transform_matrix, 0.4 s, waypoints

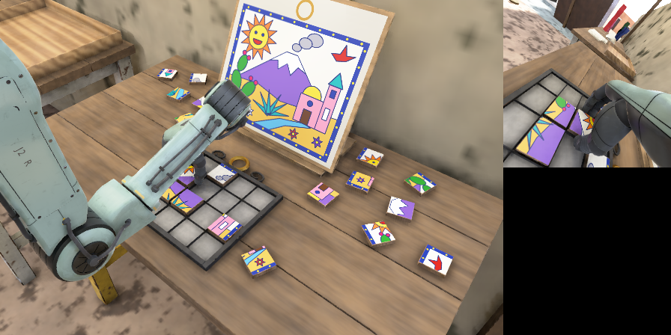R 408 106 28, 0 0 -100, 1 100 0, 51, tips 20 19 148, 31 89 150, 8 89 150, -13 51 67. Base. Camera -19 -452 674, 56 47 -68, 64 -76 0
matrix: -1.000 0.013 0.000 0.408 0.013 1.000 0.000 0.106 0.000 0.000 -1.000 0.028; gripper: 0.051; thumb: 0.020 0.019 0.148; index: 0.031 0.089 0.150; middle: 0.008 0.089 0.150; ring: -0.013 0.051 0.067
base: 0.000 0.000 0.000

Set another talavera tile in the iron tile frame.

matrix: -1.000 -0.001 -0.003 0.409 -0.001 1.000 0.000 0.101 0.003 0.000 -1.000 0.046; gripper: 0.063; thumb: 0.020 0.013 0.149; index: 0.031 0.097 0.150; middle: 0.009 0.097 0.150; ring: -0.013 0.050 0.071
base: 0.000 0.000 -0.001
